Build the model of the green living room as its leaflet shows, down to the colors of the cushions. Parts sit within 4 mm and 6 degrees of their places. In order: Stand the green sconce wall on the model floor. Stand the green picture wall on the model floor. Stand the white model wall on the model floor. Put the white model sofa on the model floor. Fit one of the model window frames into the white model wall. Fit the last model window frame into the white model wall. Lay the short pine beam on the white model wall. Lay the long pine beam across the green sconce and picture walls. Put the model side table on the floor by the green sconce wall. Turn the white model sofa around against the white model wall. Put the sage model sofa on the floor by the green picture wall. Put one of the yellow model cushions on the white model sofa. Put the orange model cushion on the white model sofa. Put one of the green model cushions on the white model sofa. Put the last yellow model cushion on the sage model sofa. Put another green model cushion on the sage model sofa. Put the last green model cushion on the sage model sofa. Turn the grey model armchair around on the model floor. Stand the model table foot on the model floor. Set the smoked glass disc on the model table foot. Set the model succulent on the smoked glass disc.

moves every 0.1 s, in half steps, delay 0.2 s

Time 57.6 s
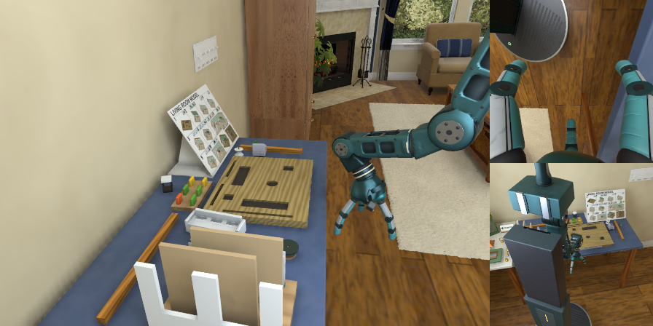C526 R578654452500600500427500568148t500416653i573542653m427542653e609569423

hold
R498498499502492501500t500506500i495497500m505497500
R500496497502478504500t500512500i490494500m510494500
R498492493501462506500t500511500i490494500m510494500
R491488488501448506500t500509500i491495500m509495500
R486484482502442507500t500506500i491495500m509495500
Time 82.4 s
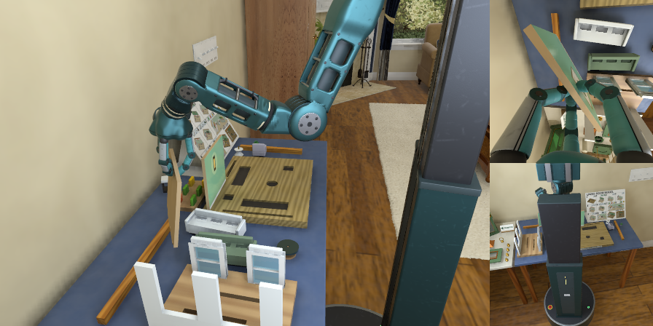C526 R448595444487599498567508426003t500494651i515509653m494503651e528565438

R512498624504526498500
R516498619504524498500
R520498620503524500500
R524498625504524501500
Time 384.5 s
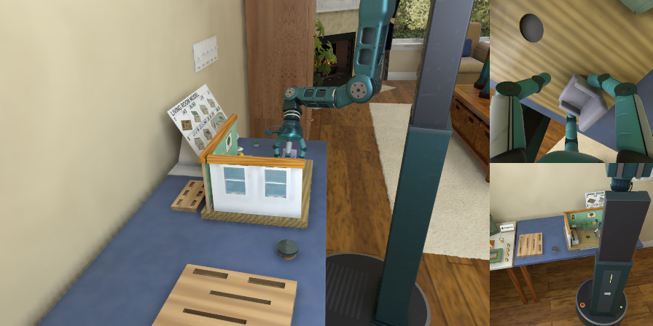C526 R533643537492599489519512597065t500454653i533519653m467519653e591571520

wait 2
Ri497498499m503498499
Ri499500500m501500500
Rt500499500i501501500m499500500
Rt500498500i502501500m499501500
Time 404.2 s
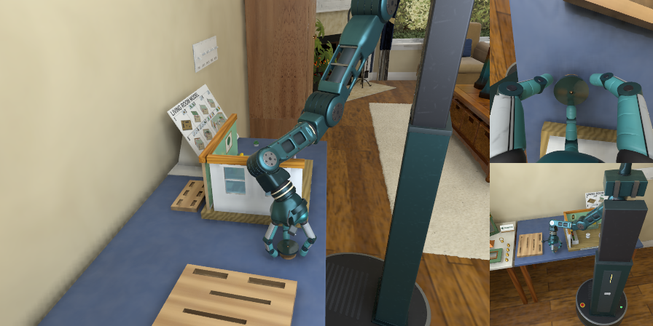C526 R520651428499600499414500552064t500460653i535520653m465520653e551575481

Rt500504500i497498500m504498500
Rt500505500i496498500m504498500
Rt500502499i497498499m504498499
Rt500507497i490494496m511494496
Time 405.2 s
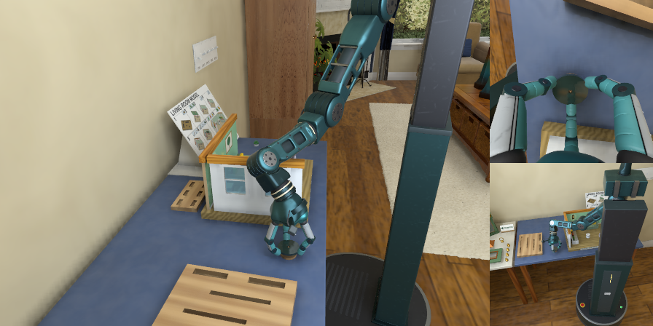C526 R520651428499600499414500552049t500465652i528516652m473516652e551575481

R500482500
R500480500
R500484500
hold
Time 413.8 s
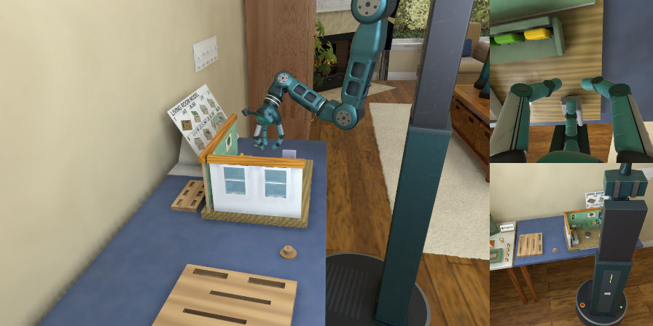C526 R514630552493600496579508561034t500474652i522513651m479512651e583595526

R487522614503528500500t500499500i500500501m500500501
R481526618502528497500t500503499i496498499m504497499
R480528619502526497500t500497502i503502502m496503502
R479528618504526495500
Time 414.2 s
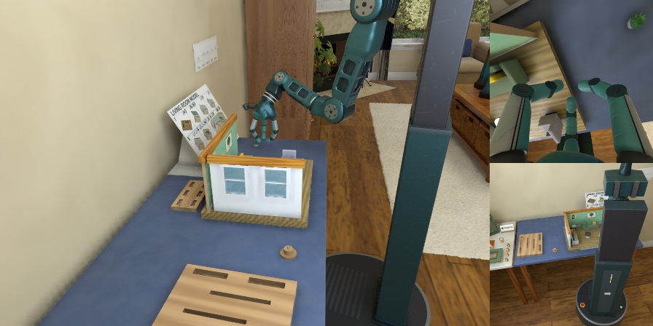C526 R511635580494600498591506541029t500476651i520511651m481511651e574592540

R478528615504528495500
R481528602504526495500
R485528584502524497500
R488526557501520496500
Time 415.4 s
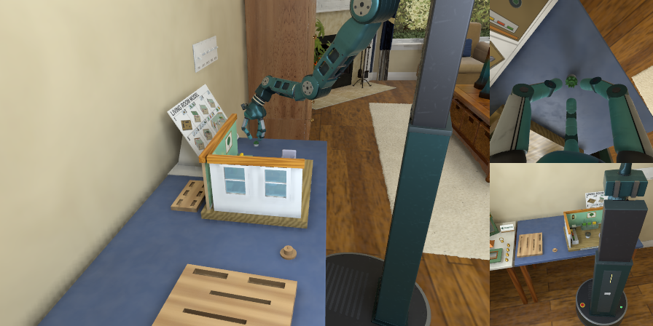C526 R505646613500600500600500509034t500474653i522513652m478513652e561579562

R499528502
R500522500
R501514498
R500508500
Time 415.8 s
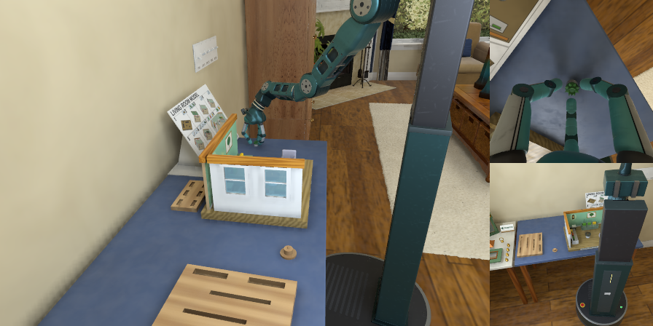C526 R505652613500600500600500509034t500474653i522513652m478513652e560577563

hold
hold
hold
Rt500506500i495497500m504498500
Rt500512500i490494500m509495500
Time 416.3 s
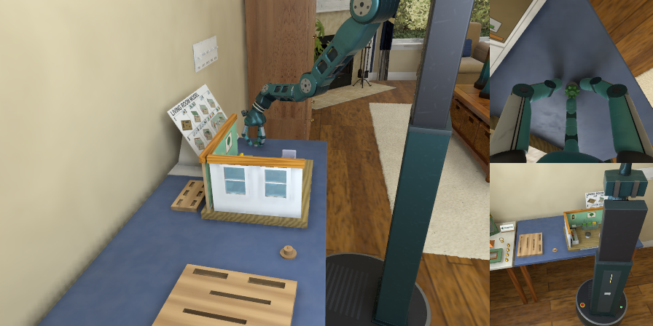C526 R505654613500600500600500509034t500474653i522513652m478513652e560577564

Rt500512500i490494500m510494500
Rt500502499i498499499m502499499
Rt500504497i494496496m506496496
Rt500508495i489494493m511494493
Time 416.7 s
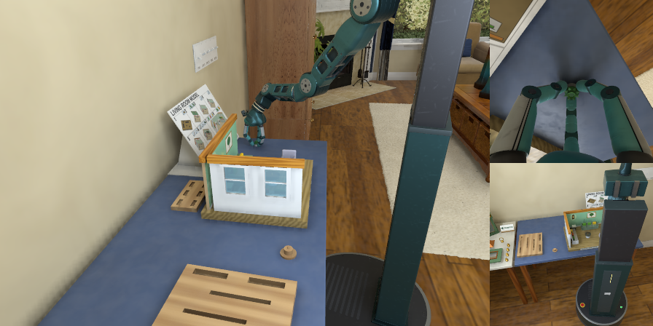C526 R505654613500600500600500509018t500484653i515509653m484509653e560577564

Rt500510495i487493493m513493493
hold
R500496500t500508497
R500492500
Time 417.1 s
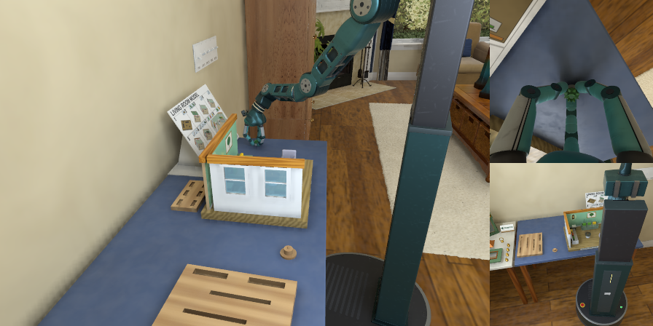C526 R505654613500600500600500509016t500485651i514508651m485509651e560577564

R500490500
R501484498
R501480498
R500480500
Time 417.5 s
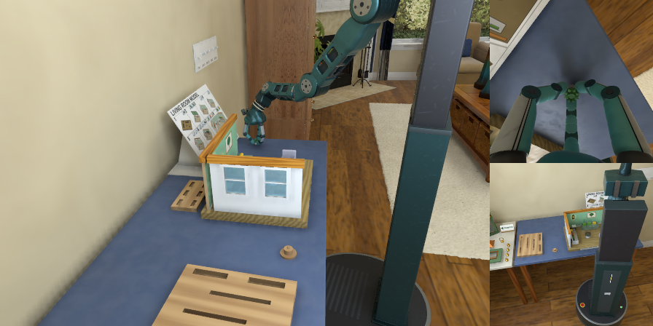C526 R505652613500600500600500509016t500485652i514508651m485509651e560577563

R500486500
R500494500
hold
hold
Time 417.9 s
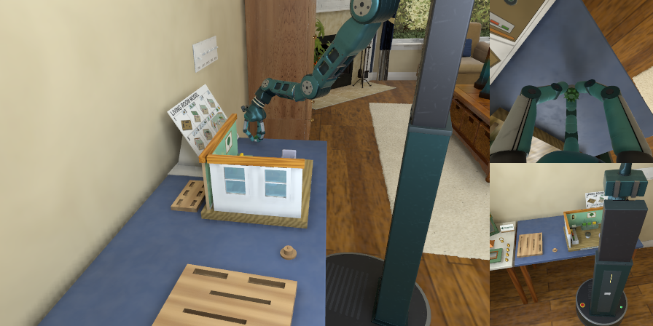C526 R505648613500600500600500509016t500485652i514508651m485509651e561578562

R501488488500494503500
R503478470501486506500
R507474442501480506500
R510472419499478507500
R512472397497476508500
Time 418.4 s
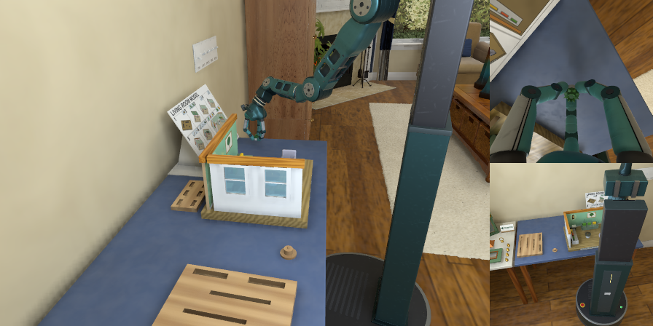C526 R506645609497600501599503516016t500485652i514508651m485509651e564583556

R513472386497476508500
R515472380497476508500i489495494m513493493
R517472378496476505500
R515474380496474505500
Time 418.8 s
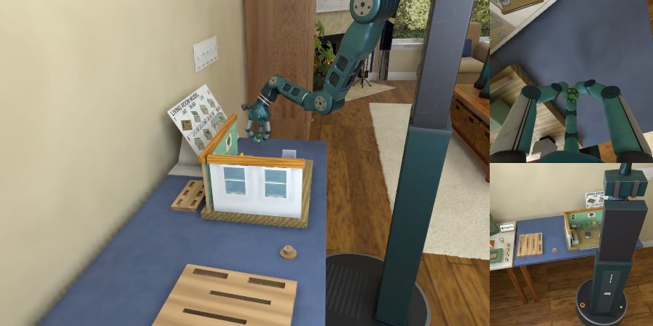C526 R508640589492600499595508531016t500485652i514508651m485509651e571590545

R514476381496474505500t500508496i489495495
R515480384496474502500i489495495
R514484389497472500500i489495495
R512488387497470500500i488495494
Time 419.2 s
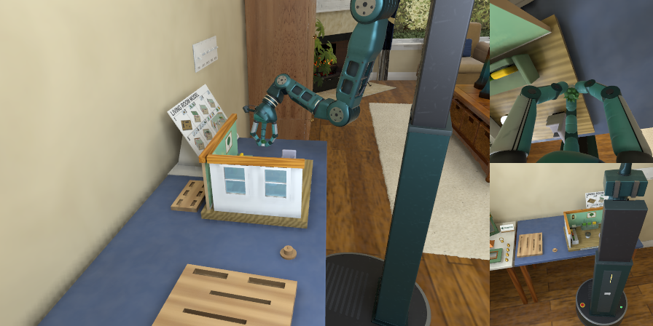C526 R511634563488599496587512549016t500485652i514508651m485509651e580595530

R513492383498468499500i488495494
R514498381501462496500i488495494
R515504384504460495500i488495494
R513510399504460495500i488495494
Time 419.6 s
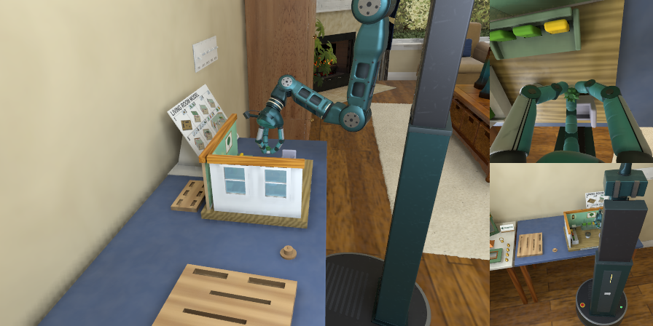C526 R515631534490599493571512570016t500485651i514508651m485509651e589596521

R512514420504464495500i488495494
R507518449504470495500i488495494
R503516474504476498500i488495494
R499510489501488498500i488495494
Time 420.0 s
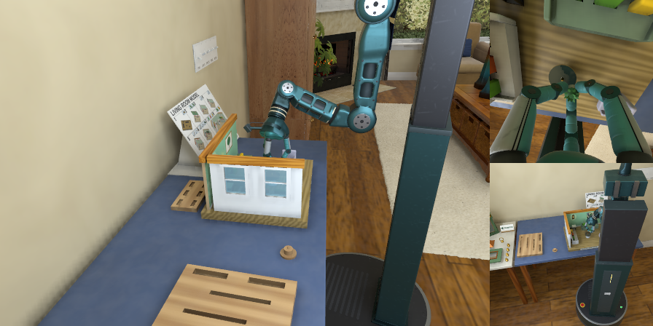C526 R518633514496600496549506587016t500485651i514508651m485509651e591596520

Ri488495494
R500500500i488495494
Ri488495494
R500500500i488495494
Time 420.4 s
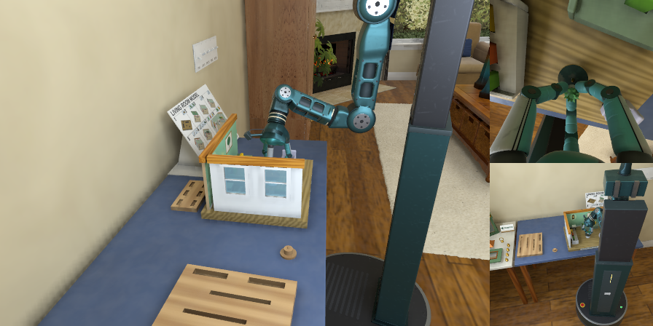C526 R518635512497600497542504591016t500485651i514508651m485509651e590596520

R494502501499498502500i488495494
R488504499499498504500i488496494
R488504499i488496494
R490504500i488496494
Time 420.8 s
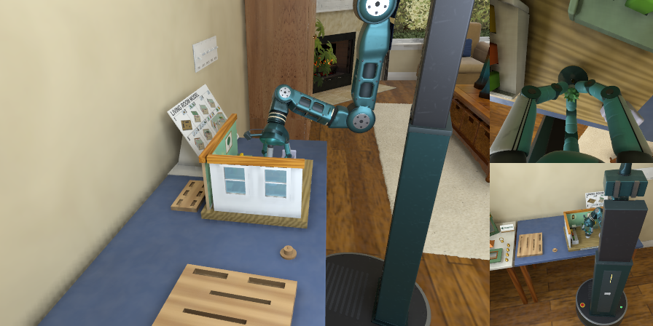C526 R517635512495600496541505591016t500485651i514508651m485509651e590596520

R494504501i488496494
R498504499i488496494
R501508498i488496494
R500512500i488496494
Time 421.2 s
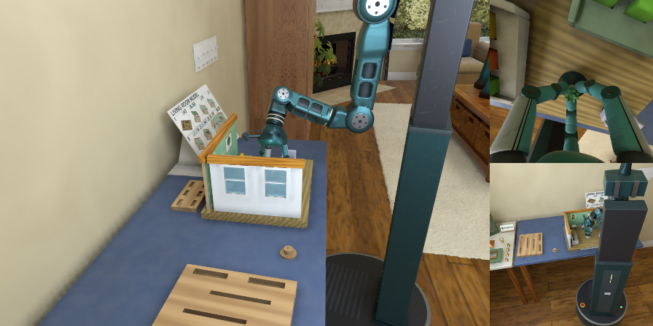C526 R515636512495600496541505591016t500485651i514508651m485509651e589596520

R500512500i488496494
R500510500i488496494
R500506500i488496494
Ri488496494
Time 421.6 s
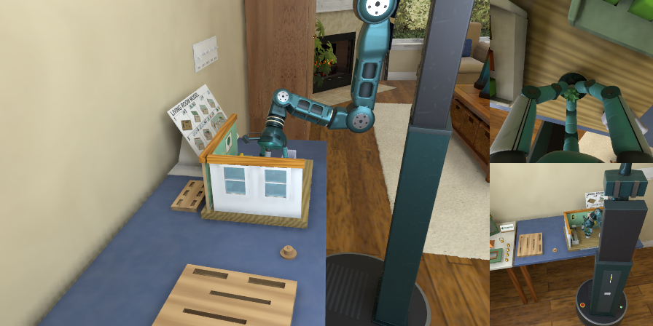C526 R516638512495600496541505591016t500485651i514508651m485509651e589596520

Ri488496494
Ri488496494
Rt500506497i491497496m510495495
Rt500502499i497499499m503498499
Rt500499500i501500500m499500500
Rt500499500m499501500
Rt500498500i501501500m498501500
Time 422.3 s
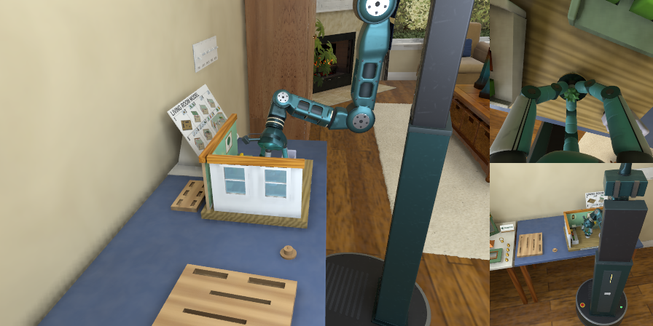C526 R516639512495600496541505591017t500484652i514508652m484509652e590596520

R500502500t500498500i502501500m498501500
Rt500493500i505503500m495503500
Rt500488500i511506500m488507500
Rt500483501i515509501m480511501
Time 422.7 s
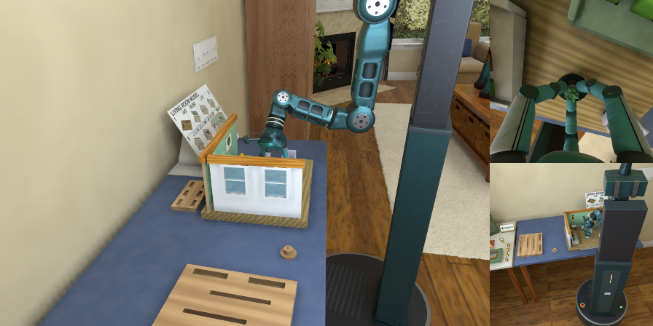C526 R515639512495600496541505591021t500482652i516509652m483510651e590596520

Rt500482500i517510500m475515500
Rt500482500i520512500m471516499
Rt500486500m485509500
Rt500491500i508505500m498501501
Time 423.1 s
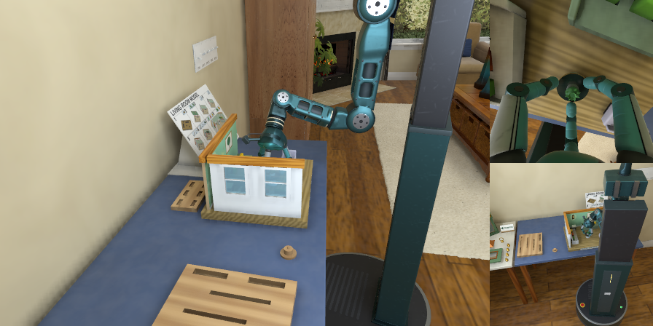C526 R516639512495600496541505591056t500465652i530517652m466520652e590596520

Rm505497501
Rm506497501
hold
hold
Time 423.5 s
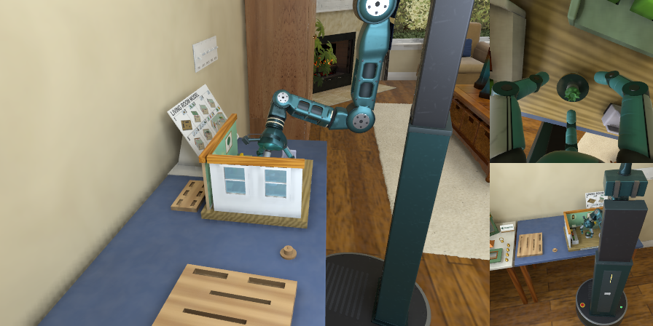C526 R516639512495600496541505591085t500451652i543525652m454527652e590596520

hold
R500496500
R500478500
R500456500
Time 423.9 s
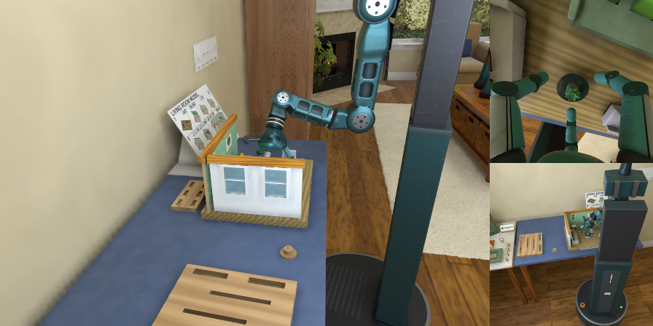C526 R516639512495600496541505591083t500450652i543525652m457525652e590596520

R500440500
R500434500
R500436500
R500444500
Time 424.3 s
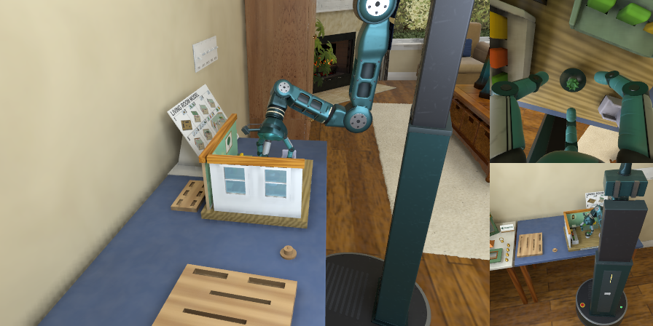C526 R516629512495600496541505591083t500450652i543525652m457525653e588596521

R500468500
R500490500
hold
hold
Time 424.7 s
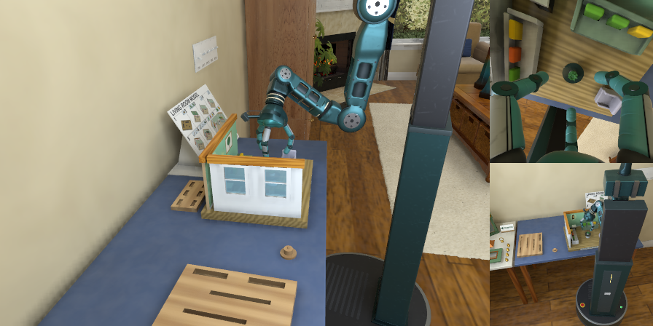C526 R516619512495600496541505591083t500450652i543525652m457525653e582595521

R500500500
R500492500e497492500
R500478500e497478500
R500462500e497464500
R500450500e494458501
R500452500e494458501
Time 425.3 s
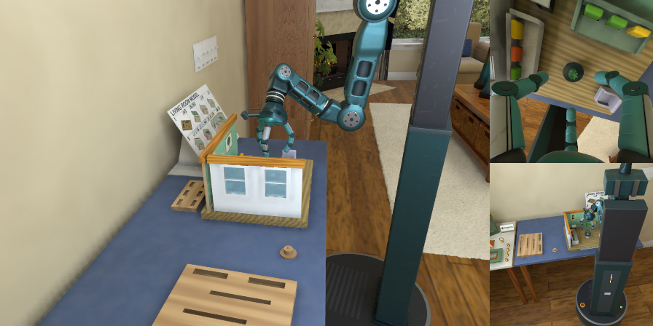C526 R516617512495600496541505591083t500450652i543525652m457525653e582593521

R500456500e497460500
R500460500e499460502
R500462500e500460500
R500464500e500460500
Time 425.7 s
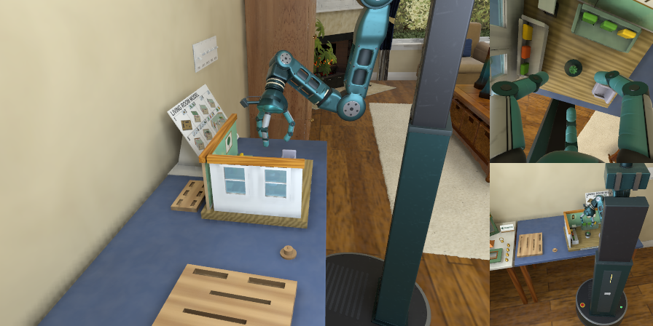C526 R516605512495600496541505591083t500450652i543525652m457525653e581582522

R500464500e500460500
R500464500e500460500
R500472500e506460499
Re506476499
